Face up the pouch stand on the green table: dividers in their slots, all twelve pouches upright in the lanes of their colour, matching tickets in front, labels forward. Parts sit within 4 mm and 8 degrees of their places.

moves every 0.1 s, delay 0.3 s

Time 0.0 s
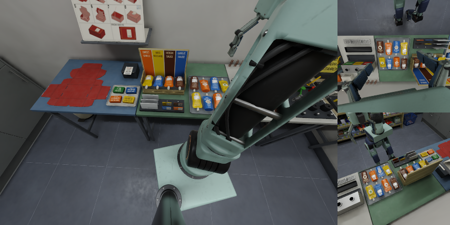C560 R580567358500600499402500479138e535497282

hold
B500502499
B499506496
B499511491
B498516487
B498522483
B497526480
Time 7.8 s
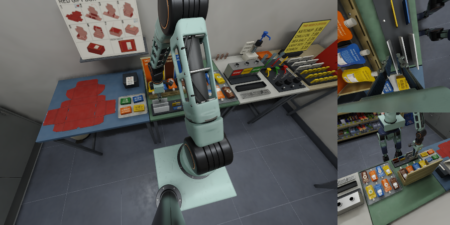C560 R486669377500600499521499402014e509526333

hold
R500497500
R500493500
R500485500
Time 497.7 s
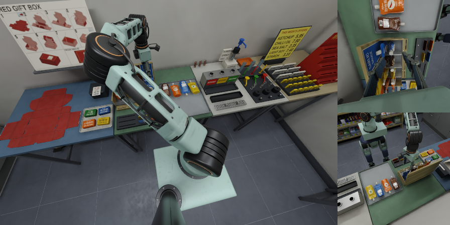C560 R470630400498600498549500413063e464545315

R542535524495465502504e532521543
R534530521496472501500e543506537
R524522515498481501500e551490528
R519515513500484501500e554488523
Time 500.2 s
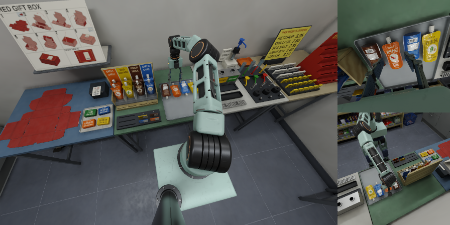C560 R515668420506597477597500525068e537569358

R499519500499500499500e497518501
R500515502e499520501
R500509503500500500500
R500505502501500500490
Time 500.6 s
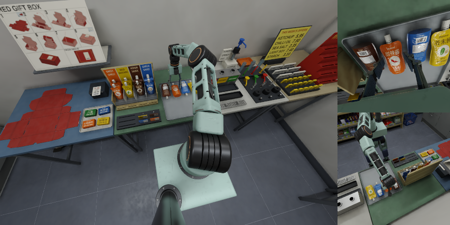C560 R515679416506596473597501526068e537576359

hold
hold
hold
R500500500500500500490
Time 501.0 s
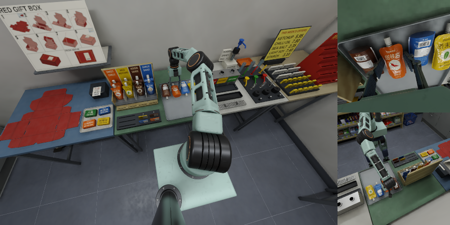C560 R515683417507596473597500526063e536582359

R500499500
R500498500500500500490
R500498501500500500490
R500498501
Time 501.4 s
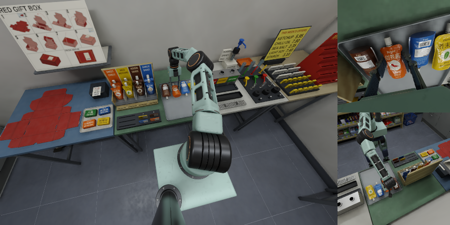C560 R515683417507596473597500526049e537582359

R500499500500500500496
R500499500
R501496499505500501500
R501493498510500503500
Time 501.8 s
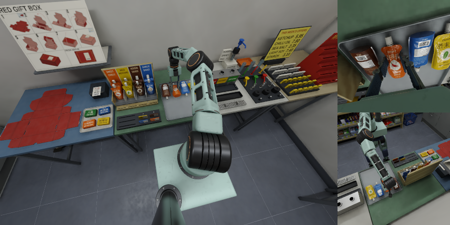C560 R515683417507596473597500526038e536582359

R502489495515500504500
R502487493519500505500
R503484490522500506500
R504484488525500507500e524444470
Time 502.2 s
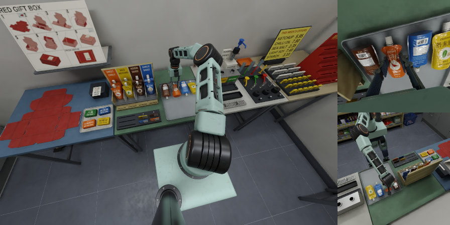C560 R515681417504599484597500526037e542574358

R502487487522500506500e511453473
R499491489513499504500e499470483
R499495494507499503500e493482491
R500497496505500502500e490485494
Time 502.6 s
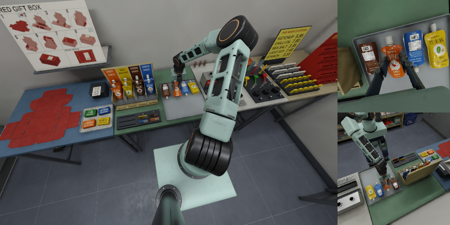C560 R517674412496598519597499525036e556548347

R501497496506500502500e483485495
R501497496506500501500e474482495
R497501489504499502500e459483496
R497502488503499503500e439483495
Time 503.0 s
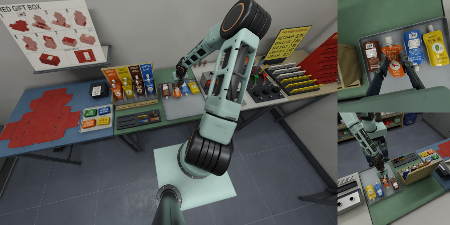C560 R517671409491595531597500526036e553537341

R501495495508501502500e428488493
R502491495511501502500e430494492
R507488498517502502500e433499491
R507487499518502502500
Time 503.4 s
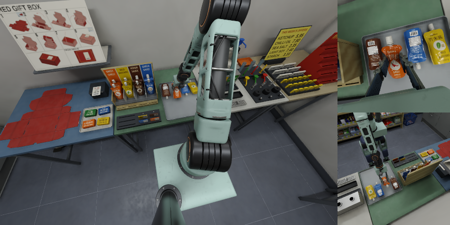C560 R517671406487592538596502527036e535529339

R506493493516501503500
R505495486520500505500
R505495481525500506500
R506497480527501506500
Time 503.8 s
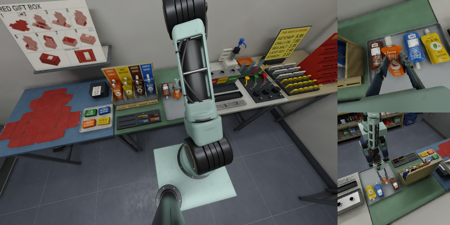C560 R519667403484581557597501525036e511529336

R507500481527501507500e493569534
R505503482525500507500e491583530
R503505482522500506500e489581521
R501505487515500505500e493560511
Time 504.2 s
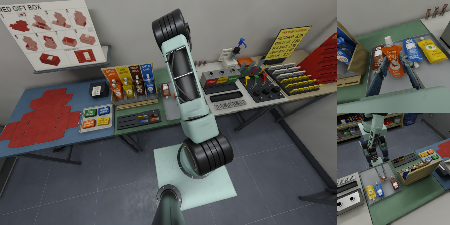C560 R521665395480553582597499525036e503543344

R500503494507500503500e496531503
hold
R499501500501500501500
hold
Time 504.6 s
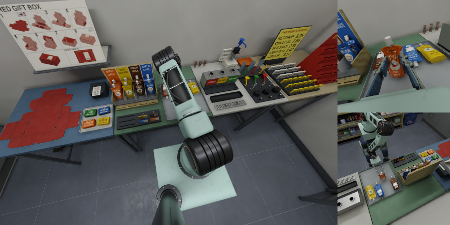C560 R523667389477528593597499525036e499573353

hold
hold
hold
hold
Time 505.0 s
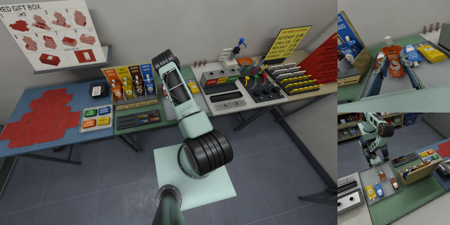C560 R523667389477526594597499524036e499576353

hold
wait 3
R500501499e497504499
R500502500500500500503e491507497
Re489507496
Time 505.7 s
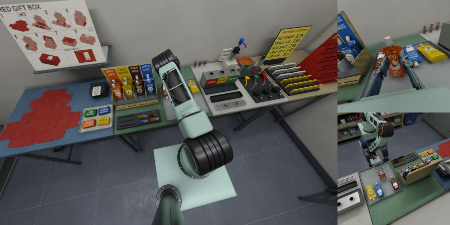C560 R523667389476526594597500525036e499576353

R500501500500500500507
Re492505497
R500501500500500500504e490506496
Re490505496
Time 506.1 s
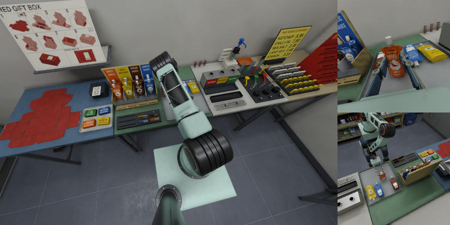C560 R523668389476526594597500525040e496578352

R501500500500501500505e489506495
R501501500e490507495
R499502500500500500504e492507496
R500502500
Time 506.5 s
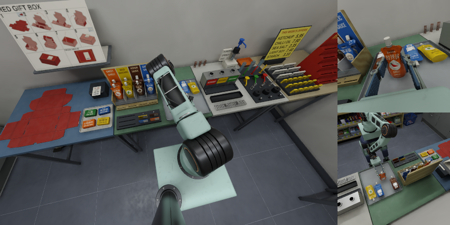C560 R523668389476526593597500525048e492580351

R500502500500500500505
R500503499
R500502500500500500512
R500502500
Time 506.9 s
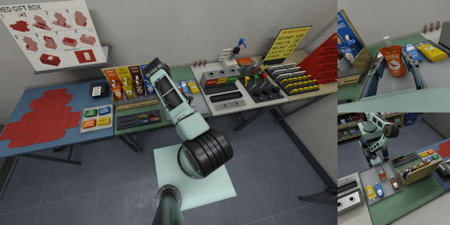C560 R523669389476526594597500525058e488583349

hold
hold
R500500500500500500511
hold
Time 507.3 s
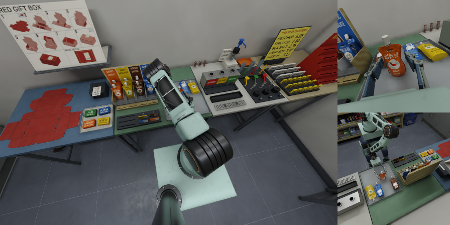C560 R523670389476526593597500525075e489584349

hold
hold
R500499500499500500500
R500493501493500498500
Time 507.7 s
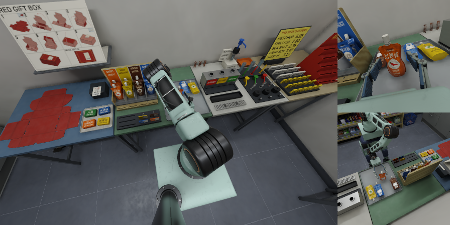C560 R523670389476526594597500525086e489585350

R499485502485500496500
R497476501475499494500e465429464
R498471500469499492500e457421445
R499471499470502493500e473425443
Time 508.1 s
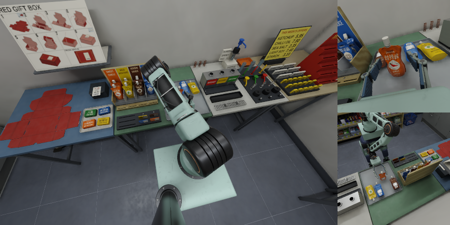C560 R523668389477534591597500525086e487581348

R501474500473506496500e495430451
R501477501475507497500e512438461
R501479501477509499500e518450469
R502482502479513501500e520463479
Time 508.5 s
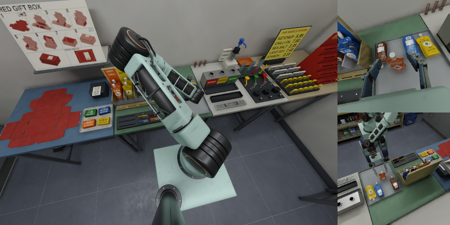C560 R522656389481570569597502524086e474548330

R501485503481516502500e516477488
R500486503482518503488e504493495
R500489502483524504500e485512500
R500492501484532505500e476523504
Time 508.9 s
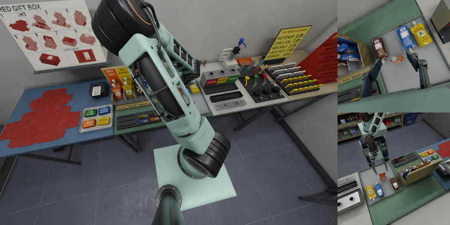C560 R522647390490589544599509506086e481526316

R499494500486538505484e477527507
R500495501487545505500
R500497501488547504478
R500497501488548504500
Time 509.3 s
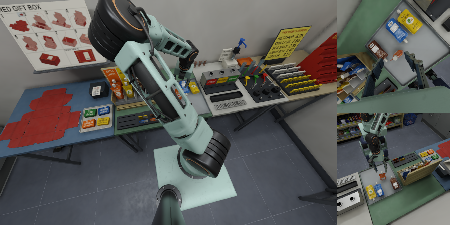C560 R522642391497597523592511463072e477529315

R500497501490541504486
R500498501493528503500
R500499501496516502500
R500500500499509501500
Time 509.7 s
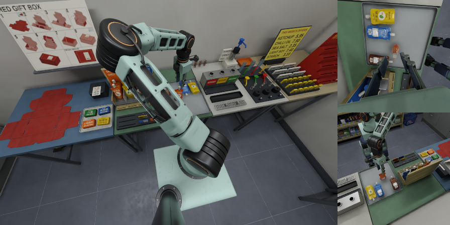C560 R522640391501600504546503411044e471541321

R500500500
R500499500500501500500
hold
hold
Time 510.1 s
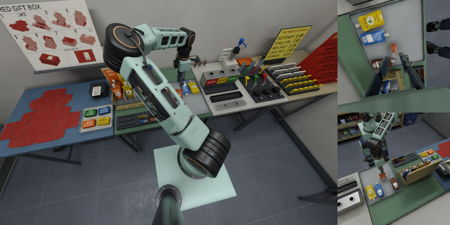C560 R522640391500600499525499403040e472544325

hold
R499505500500504500500
R499511500500509500500
R499520500500511500500e494515504
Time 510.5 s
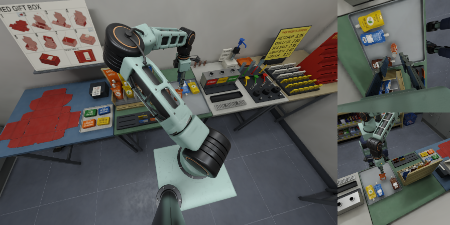C560 R522640392500600499524499403040e472544325

R499528500500510500500
R499533500500506500500
R500533500
R500529500
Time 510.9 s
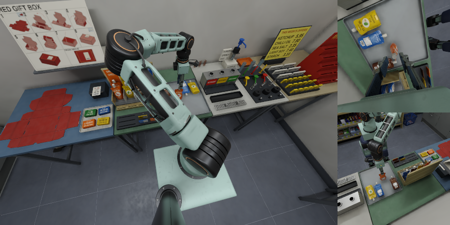C560 R522646392500600499512499401040e471548326

R500523500
R500515500
R500507500501500500470
hold
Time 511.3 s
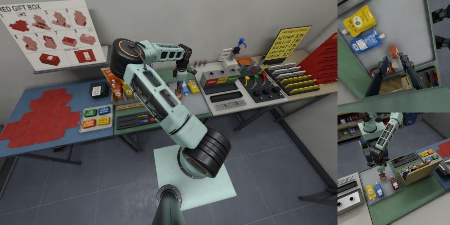C560 R522660392500600499508499400040e470555329

hold
R500500500
hold
hold
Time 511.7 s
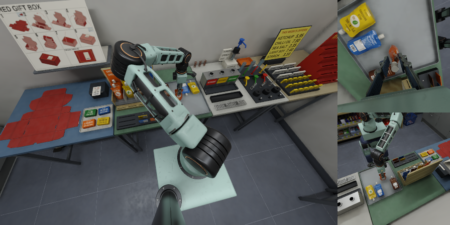C560 R522663392500600500508500400026e470557330

R500499500
R500497500
R500492500
R499483500
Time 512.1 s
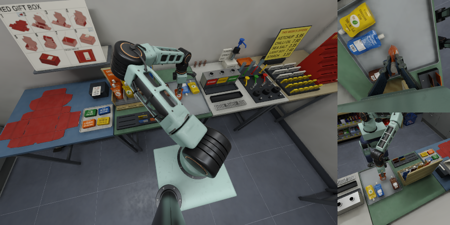C560 R522663392500600500508500400011e470557330

R498475499e498490493
R491468498
R482465497500499500500
R467465495
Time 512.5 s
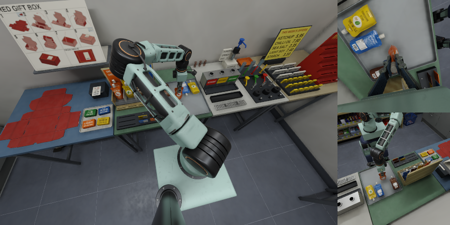C560 R521658391500600500508500400011e470555329

R456469493500499500500
R448476492499498500500
R447483492500498500500e482498471
R448492492500498500500
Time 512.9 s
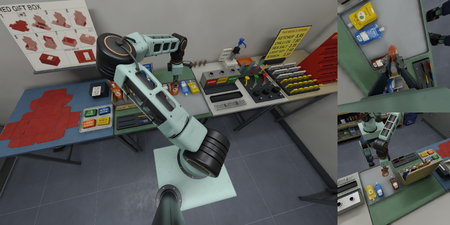C560 R511643390500600500509500400011e466548321

R447498492
R446499492500499501500
R447500492500498501500
R447500492
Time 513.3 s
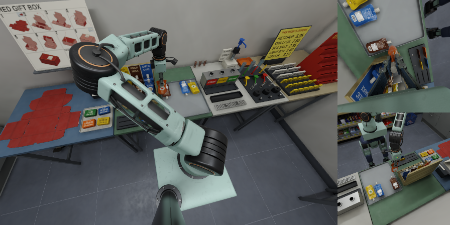C560 R488637386500600500512500401011e458546307

R447500492500498500500e489510484
R447500492e490511485
R446499492500498501500e492509488
R447499492
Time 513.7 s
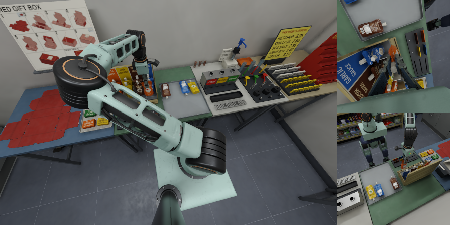C560 R464637383500600500514500401011e453548298

R447500492501498501500
R448500492501498501500
R447499492500498501500
R450499494
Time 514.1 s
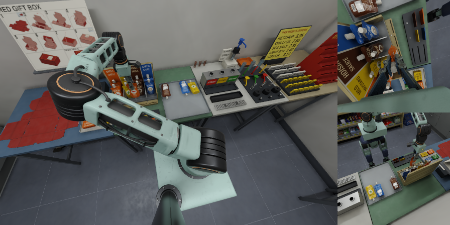C560 R441637379501600500517500401011e449553293

R454500497500499501500
R466500503500498501500
R479500508
R490499509
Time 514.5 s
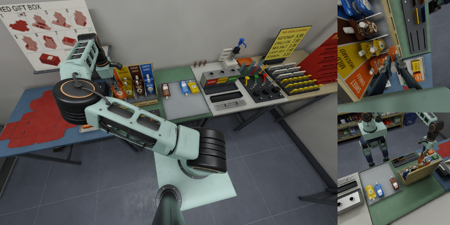C560 R418637376501600501519500402011e447558293

R496499507
hold
hold
R500499500501500501500
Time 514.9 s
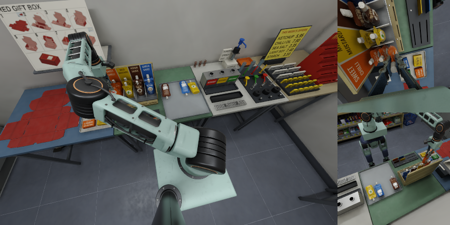C560 R409637379501600501521500402011e448563300

R500499500
hold
hold
R501505500
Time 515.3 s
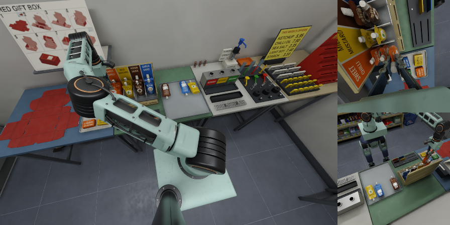C560 R409637380500600501521501402011e448563300

R501511500
R500520500
R499526500
R500529499
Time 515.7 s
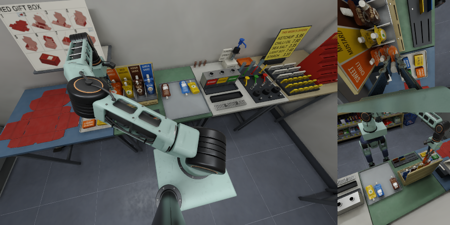C560 R409639380500600501521501402011e448563300

R501527500
R501521500
R500514500
R500508500
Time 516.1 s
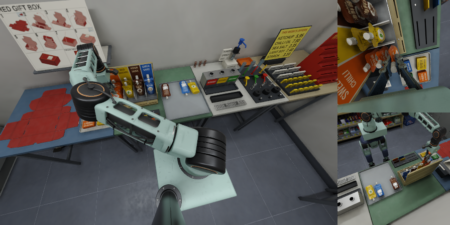C560 R409650380500600501521501402011e447568300

R500505500500500500514
R500502500
hold
hold
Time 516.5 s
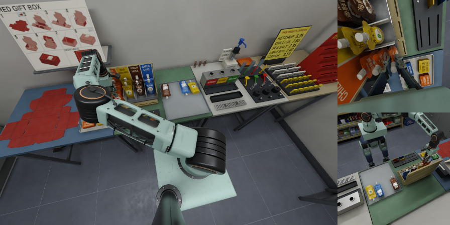C560 R410656380500600501521501402011e446571300

R501500500
R507500502
R513500503
R516500503
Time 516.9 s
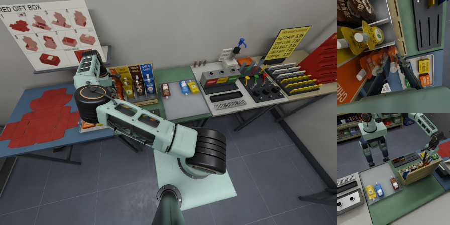C560 R409657380500600501521501402025e446571300

R516498503
R511486502
R504472501
R501462500e503485497
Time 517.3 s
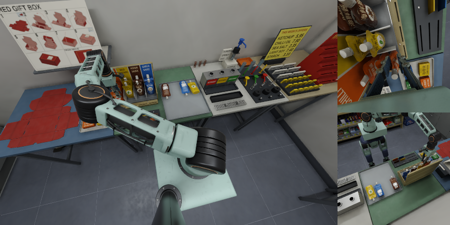C560 R415657381500600501521501402025e446570300

R501458500500500499516e504484498
R504463501e505484498
R507472502500500500529e504487500
R508483502
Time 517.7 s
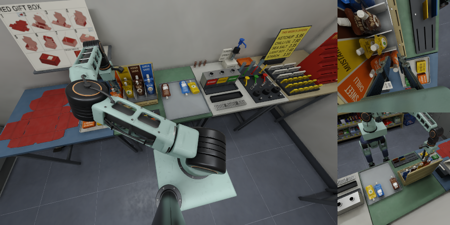C560 R417643381500600501521501402025e447564298

R507491501
R504495501
R502497501
hold
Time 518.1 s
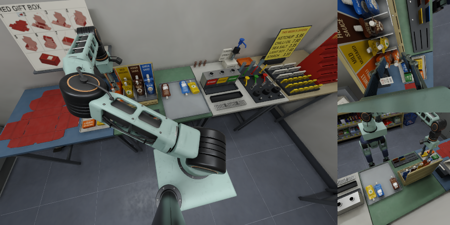C560 R420633382500600502521502402055e449558298

hold
hold
R511503499500504501500
R524507498500509501500
R541510498501515502500
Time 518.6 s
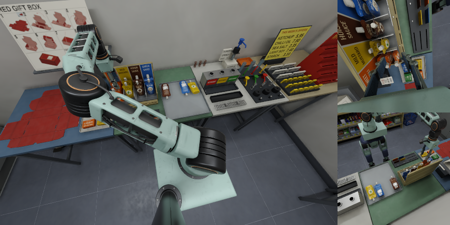C560 R421631382500600502521502402055e449557298

R553514498502520503506
R560515497502522503500
R563516499502522503500
R561516504501523503500e502499506
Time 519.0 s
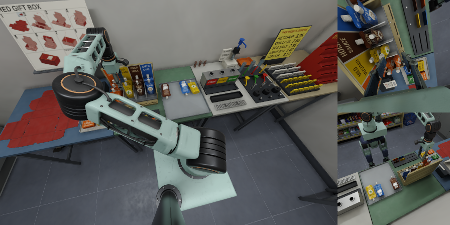C560 R431634382498600502508503400055e449555294

R562517511501524503506e503504516
R560517517502523502500e506505525
R560516520502523502500e508506529
R561517521502524503500e511509535
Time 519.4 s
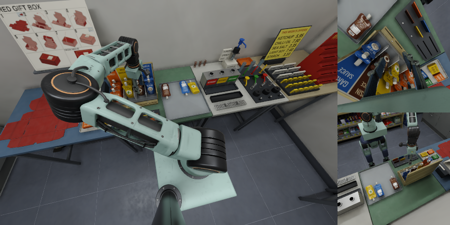C560 R458641382493600507473505404061e449551292

R559517521502523503506e514510537
R559517521502523503500e517510538
R560516522502524503500e520511539
R560516521502524503500e524512540
